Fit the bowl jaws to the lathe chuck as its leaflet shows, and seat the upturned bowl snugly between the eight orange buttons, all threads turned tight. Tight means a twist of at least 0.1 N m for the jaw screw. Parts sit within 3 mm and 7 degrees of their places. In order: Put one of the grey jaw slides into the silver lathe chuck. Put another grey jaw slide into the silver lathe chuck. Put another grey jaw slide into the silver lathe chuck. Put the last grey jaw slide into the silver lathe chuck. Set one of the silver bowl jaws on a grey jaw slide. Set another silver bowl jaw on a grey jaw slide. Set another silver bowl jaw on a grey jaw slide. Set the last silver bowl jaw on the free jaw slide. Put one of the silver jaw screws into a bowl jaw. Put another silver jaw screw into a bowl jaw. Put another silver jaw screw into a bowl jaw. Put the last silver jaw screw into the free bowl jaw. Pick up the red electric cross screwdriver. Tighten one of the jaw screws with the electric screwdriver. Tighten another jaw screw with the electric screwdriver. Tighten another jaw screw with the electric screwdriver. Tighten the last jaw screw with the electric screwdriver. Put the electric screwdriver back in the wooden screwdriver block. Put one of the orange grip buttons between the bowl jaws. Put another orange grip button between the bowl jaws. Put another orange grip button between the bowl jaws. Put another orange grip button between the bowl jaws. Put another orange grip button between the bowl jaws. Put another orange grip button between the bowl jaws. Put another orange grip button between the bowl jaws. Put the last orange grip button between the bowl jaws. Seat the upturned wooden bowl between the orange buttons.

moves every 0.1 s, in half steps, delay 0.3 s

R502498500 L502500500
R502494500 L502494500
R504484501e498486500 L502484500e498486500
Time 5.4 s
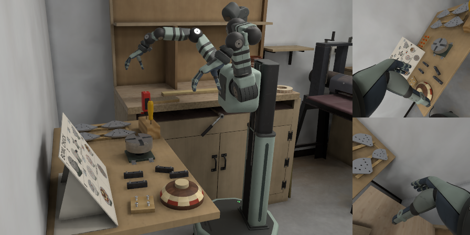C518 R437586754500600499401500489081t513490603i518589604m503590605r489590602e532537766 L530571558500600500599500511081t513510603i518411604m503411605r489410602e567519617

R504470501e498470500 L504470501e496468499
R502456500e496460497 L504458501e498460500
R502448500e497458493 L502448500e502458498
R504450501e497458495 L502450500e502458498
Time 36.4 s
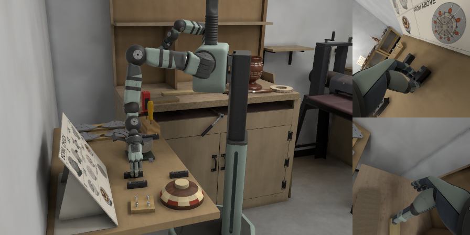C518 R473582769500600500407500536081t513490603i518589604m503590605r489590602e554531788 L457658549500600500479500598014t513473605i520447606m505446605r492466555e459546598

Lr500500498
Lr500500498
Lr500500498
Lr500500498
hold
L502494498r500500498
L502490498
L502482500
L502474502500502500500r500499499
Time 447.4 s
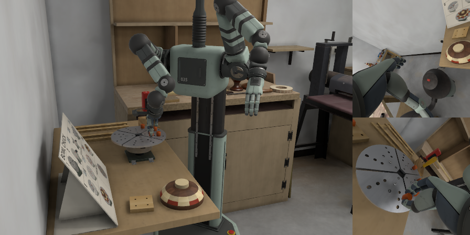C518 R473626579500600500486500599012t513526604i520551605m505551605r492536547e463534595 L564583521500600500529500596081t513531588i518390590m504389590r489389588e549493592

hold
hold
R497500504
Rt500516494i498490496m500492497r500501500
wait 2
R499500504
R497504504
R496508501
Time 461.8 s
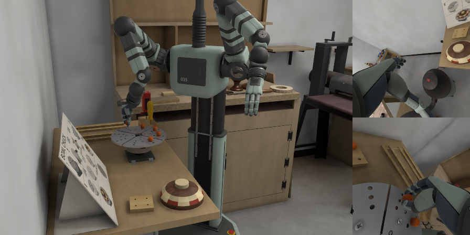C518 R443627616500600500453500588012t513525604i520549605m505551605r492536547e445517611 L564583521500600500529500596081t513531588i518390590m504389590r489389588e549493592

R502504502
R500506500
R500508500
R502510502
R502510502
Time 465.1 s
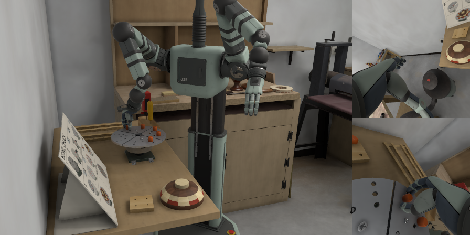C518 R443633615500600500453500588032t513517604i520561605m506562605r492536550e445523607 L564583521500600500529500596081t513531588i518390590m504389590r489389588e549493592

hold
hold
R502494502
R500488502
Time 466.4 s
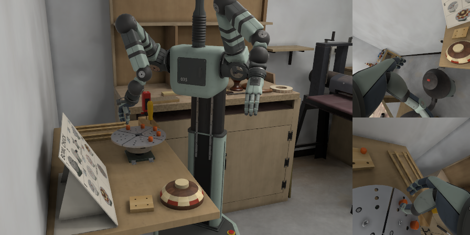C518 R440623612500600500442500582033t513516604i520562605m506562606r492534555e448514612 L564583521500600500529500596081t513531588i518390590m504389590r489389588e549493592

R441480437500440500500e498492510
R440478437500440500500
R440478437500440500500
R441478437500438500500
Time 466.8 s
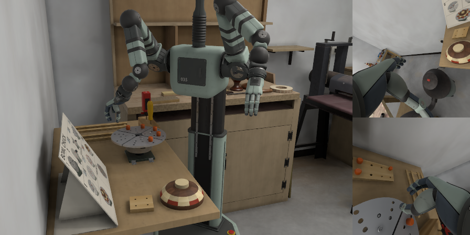C518 R426617597500600500412500547033t513516604i519562605m506562606r492534555e452510614 L564583521500600500529500596081t513531588i518390590m504389590r489389588e549493592

R443482437500440500500
R448496444498448500500
R456514454498456500500
R470542467500466500500
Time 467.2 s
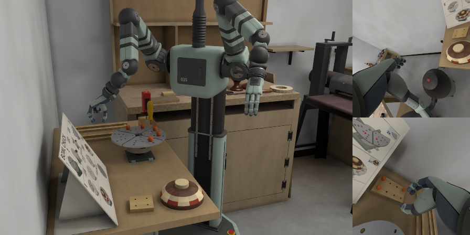C518 R414613584500600501400500507033t513516604i519562605m506562606r492534555e449509617 L564583521500600500529500596081t513531588i518390590m504389590r489389588e549493592

R482568478500478500500
R492590490498490500500
R498602498498496500500
R502596502
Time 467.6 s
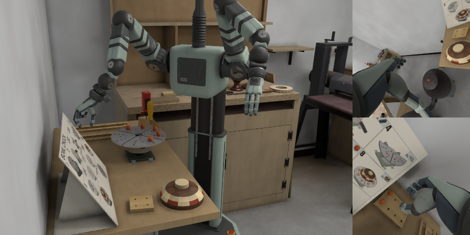C518 R404617573500600501404500473033t513516604i519562605m506562606r492534555e442513618 L564582521500600500529500596081t513531588i518390590m504389590r489389588e549493592

R504578503
R503554505
R502532502
R502514502
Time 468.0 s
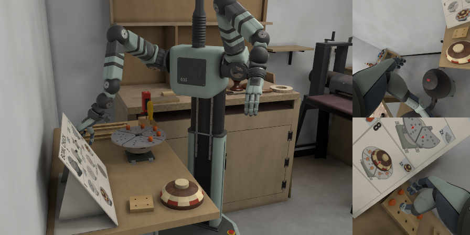C518 R403638571500600501405500469033t513516604i519562605m506562606r492534555e438528609 L564583521500600500529500596081t513531588i518390590m504389590r489389588e549493592

hold
hold
hold
hold
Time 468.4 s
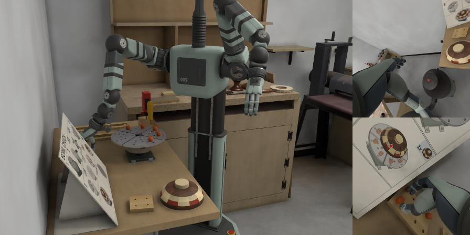C518 R403646571500600500405500469033t513516604i519562605m506562606r492534555e437536606 L564583521500600500529500596081t513531588i518390590m504389590r489389588e549493592

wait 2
R502506502
R500516502
R500524502
R501530504
R502526502
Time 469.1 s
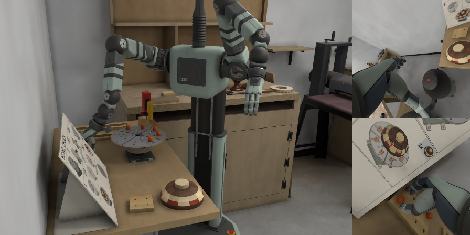C518 R403648572500600500405500469033t513516604i519562605m506562606r492534555e437536606 L564583521500600500529500596081t513531588i518390590m504389590r489389588e549493592

R502518502
hold
hold
Rt500501500i500499500m500497499
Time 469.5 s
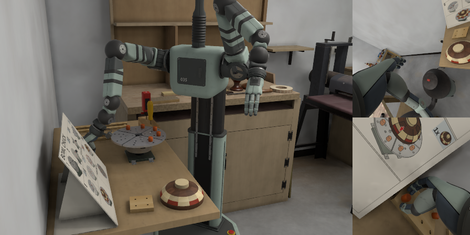C518 R403653572500600500405500469033t513516604i519562605m506562606r492534555e436541604 L564583521500600500529500596081t513531588i518390590m504389590r489389588e549493592

Rt500504500i500496500m500494499
Rm500495500
Rt500504500i500496500m500496500
Rt500503500i500496500m500496500
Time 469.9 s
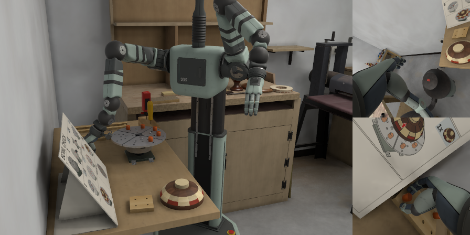C518 R403654572500600500405500469032t513517604i519562605m506561605r492534555e436542604 L564583521500600500529500596081t513531588i518390590m504389590r489389588e549493592

Rt500503500i500496500m500495500
Rt500503500i500496500m500495500
Rt500503500i500496500m500495500
Rt500503500i500495500m500495500
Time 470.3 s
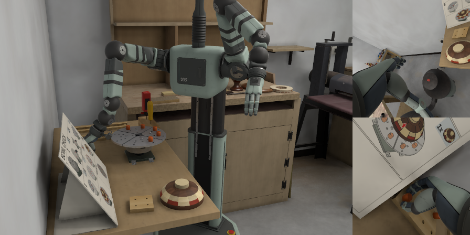C518 R403654572500600500405500469022t513521604i519557605m506555605r492534555e436542604 L564583521500600500529500596081t513531588i518390590m504389590r489389588e549493592

Rt500499500i500495500m499500500
Ri500495500
Rt500504499i500499499m500496498
R502500502t501512497i499497498m500493497r500500498
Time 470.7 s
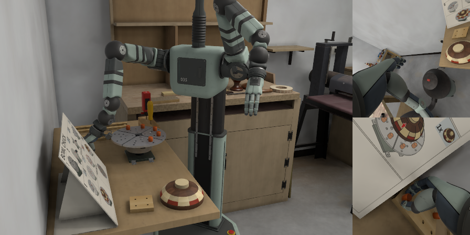C518 R403654572500600500405500469016t513523604i520552606m506551606r492534555e436542604 L564583521500600500529500596081t513531588i518390590m504389590r489389588e549493592

hold
Rt501512497i499495499r500500497
Rt501512497m499494498
Rr500500498
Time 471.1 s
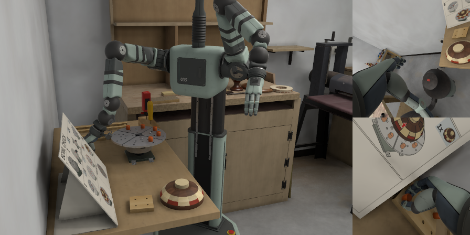C518 R403654572500600500405500469014t513524604i520551605m505550605r492534554e436542604 L564583521500600500529500596081t513531588i518390590m504389590r489389588e549493592

Ri499494498r500500498
Rm500493497r500500498
R500496502
R500486502r500500498
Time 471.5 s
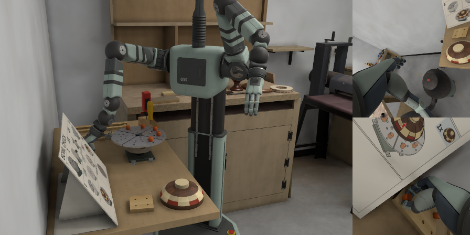C518 R403654572500600500405500469013t513525604i520551606m504550605r492534551e436542604 L564583521500600500529500596081t513531588i518390590m504389590r489389588e549493592

R502470502
R502446502
R500422502t500512497r500501498
R500398502
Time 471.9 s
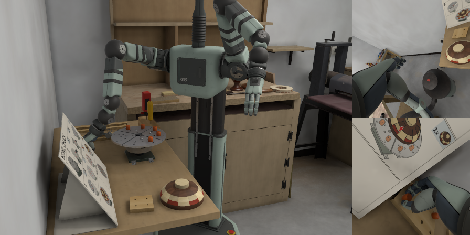C518 R403651572500600500405500469013t513525604i519551605m505549605r492534549e436539605 L564583521500600500529500596081t513531588i518390590m504389590r489389588e549493592

R502386502
R509388504
R520402504500496500500r499501500
R538428504500492500500
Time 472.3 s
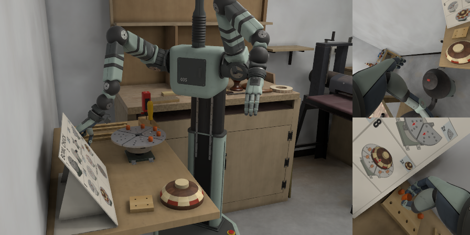C518 R403633572500600500405500469013t513524604i519551605m505549605r492535547e438527610 L564583521500600500529500596081t513531588i518390590m504389590r489389588e549493592

R556456503502490500500
R579486504502486500500
R595510505500482500500
R602522509500480500500
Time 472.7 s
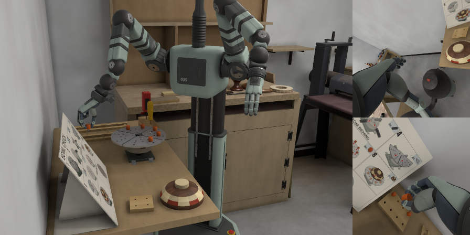C518 R409615572500600500406500465013t513524604i519551605m505549605r491536547e443511619 L564583521500600500529500596081t513531588i518390590m504389590r489389588e549493592

R604526509500480500500e539506469
R604526509500480498500e544512466
R600526508500482498500e554514464
R586526508500484500500
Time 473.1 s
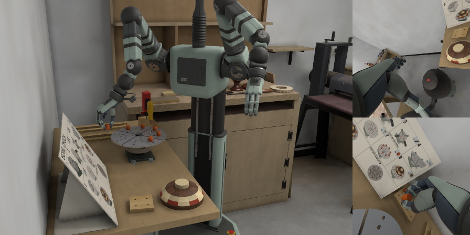C518 R433618573500600500413500450013t513524604i519551605m505549605r491536547e455508615 L564583521500600500529500596081t513531588i518390590m504389590r489389588e549493592

R568524506500486500500
R548520506500490498500
R526516503
R510510502
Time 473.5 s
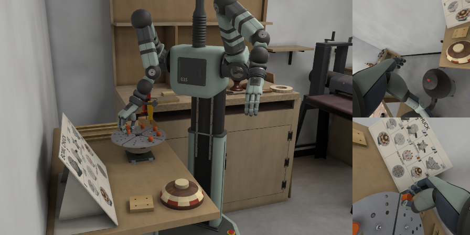C518 R452623574500600501420500440013t513524604i519551605m505549605r491536547e466511608 L564583521500600500529500596081t513531588i518390590m504389590r489389588e549493592

R502506502
hold
hold
hold
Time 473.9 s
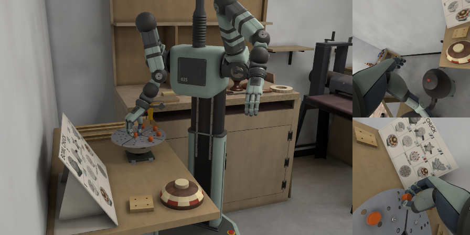C518 R456626574500600501421501439013t513524604i519551605m505549605r491536547e469513606 L564583521500600500529500596081t513531588i518390590m504389590r489389588e549493592

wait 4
R500502502
R500506502
R500508502
R500508502
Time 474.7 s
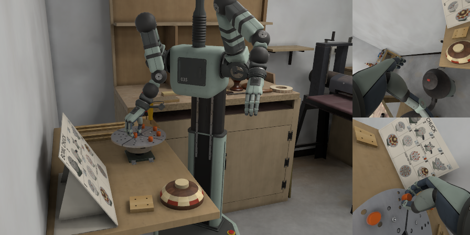C518 R456626574501600501421501439013t513524604i519551605m505549605r491536547e469514605 L564583521500600500529500596081t513531588i518390590m504389590r489389588e549493592

R500508502
R500508502e487514493
R500508502e479516494
R500508502e481516494
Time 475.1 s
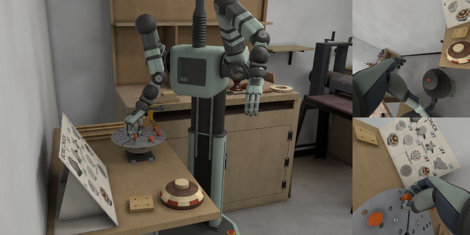C518 R456628574501600501421501439013t513524604i519551605m505549605r491536547e469515604 L564583521500600500529500596081t513531588i518390590m504389590r489389588e549493592

R500508502e487514493
R500508502e493512493
R502510502
R502508502
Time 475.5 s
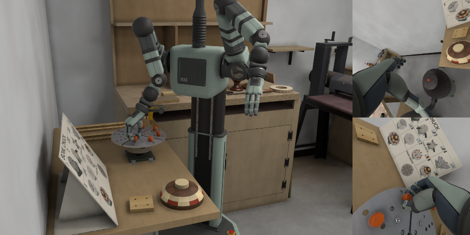C518 R456630574500600501421501439013t513524604i519551605m505549605r491536547e466518603 L564583521500600500529500596081t513531588i518390590m504389590r489389588e549493592

R499504504
R499502504
hold
hold
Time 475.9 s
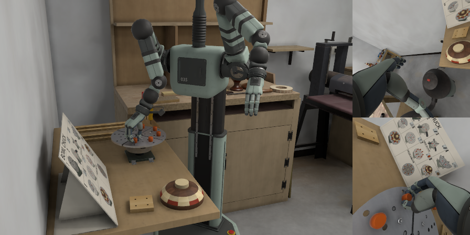C518 R456632574500600501421501439013t513524604i519551605m505549605r491536547e465520601 L564583521500600500529500596081t513531588i518390590m504389590r489389588e549493592

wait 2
Rt500506499i500497499m500497499
Rt500499500i500499500m500499500
Ri500501500m500501500
hold
Rt500500499i500502500m500501500
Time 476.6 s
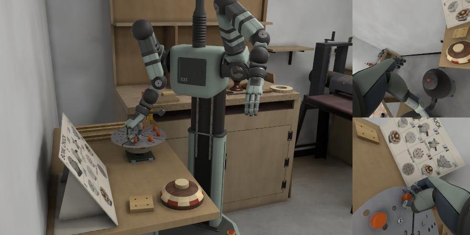C518 R456633574500600501421501439013t513524604i519551605m505549605r491536547e465520601 L564583521500600500529500596081t513531588i518390590m504389590r489389588e549493592

Rt500499500m500502500
Rt500495500i500505500m500506500
Rt500493500i500508500m500511499r500499504
Rt500495500m500509500
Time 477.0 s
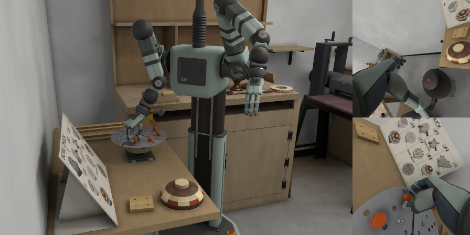C518 R456633574500600501421501439017t513522604i520552605m505551606r491536547e465520601 L564583521500600500529500596081t513531588i518390590m504389590r489389588e549493592

Rt500498500i500505500r500499504
Rr501499504
Rr501499504
hold
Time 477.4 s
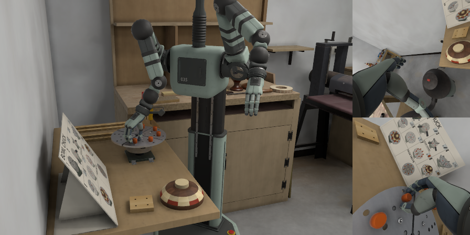C518 R456633574500600501421501439030t513517604i520559605m505560605r491535550e465520601 L564583521500600500529500596081t513531588i518390590m504389590r489389588e549493592

hold
R500494502r500500501
R500488502
R501480504
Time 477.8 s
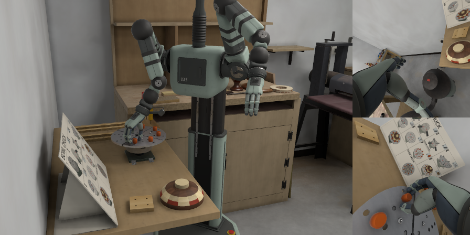C518 R456633574500600501421501439032t513517604i520561605m505562606r492534555e465520601 L564583521500600500529500596081t513531588i518390590m504389590r489389588e549493592

R499474504
R489470506500502500500
R473470511500506500500i500501500
R453480519500512500500
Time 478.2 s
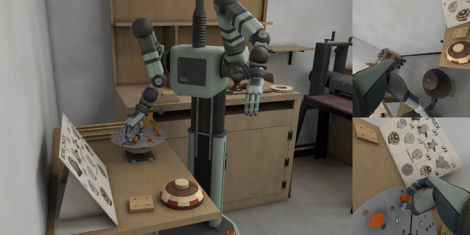C518 R456630574501600501421501439032t513517604i520561605m505562606r492534555e465518603 L564583521500600500529500596081t513531588i518390590m504389590r489389588e549493592

R437492526500518500500
R420502531498522502500
R407510536498524502500
R403516537500526500500
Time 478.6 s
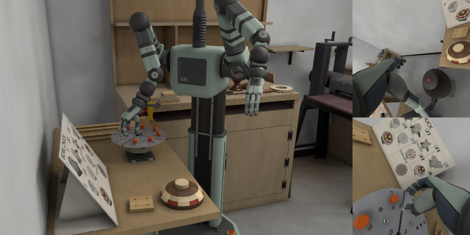C518 R448624577501600501417501444033t513517604i520562606m505562606r492534555e459513609 L564583521500600500529500596081t513531588i518390590m504389590r489389588e549493592

R404520538500526500500
R406524538500526500500
R409528534500526500500e436532522
R409534534500526502500
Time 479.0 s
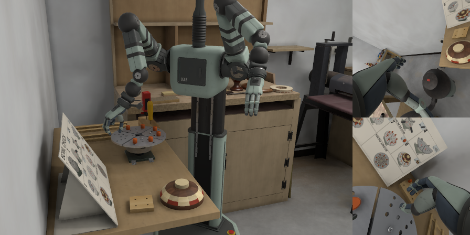C518 R431627583501600500409500458033t513517604i520562606m505562606r492534555e449514612 L564583521500600500529500596081t513531588i518390590m504389590r489389588e549493592

R409538536500526502500
R411538535500524500500
R414538533500524500500
R425534529500522502500
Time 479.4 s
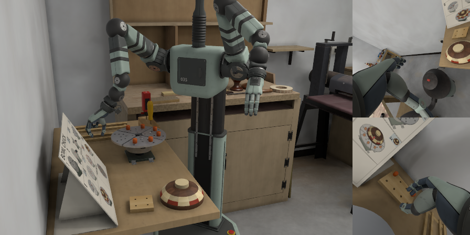C518 R409633591500600500403500478033t513517604i520562606m505562606r492534555e435521617 L564583521500600500529500596081t513531588i518390590m504389590r489389588e549493592

R438530524498518502500
R458522518498512500500
R475516513500508500500
R489508506
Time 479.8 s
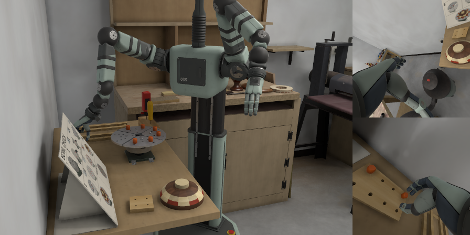C518 R390642598500600500400500496033t513517604i520562606m505562606r492534555e425530620 L563583521500600500529500596081t513531588i518390590m504389590r489389588e549493592

R498504502
hold
hold
hold
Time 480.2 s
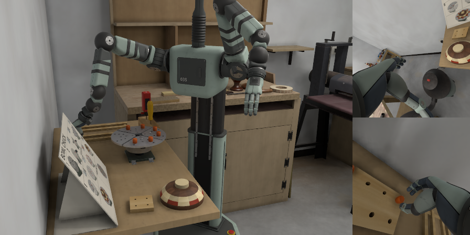C518 R383647601500600500400500503033t513517604i520562606m505562606r492534555e422535621 L563583521500600500529500596081t513531588i518390590m504389590r489389588e549493592

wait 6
R502496500
hold
hold
hold
R504506501
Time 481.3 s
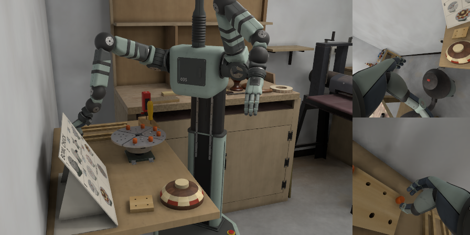C518 R383647601500600500400500502033t513517604i520562606m505562606r492534555e422534621 L563583521500600500529500596081t513531588i518390590m504389590r489389588e549493592

R504514501
R504522501
R504528503
R502524502
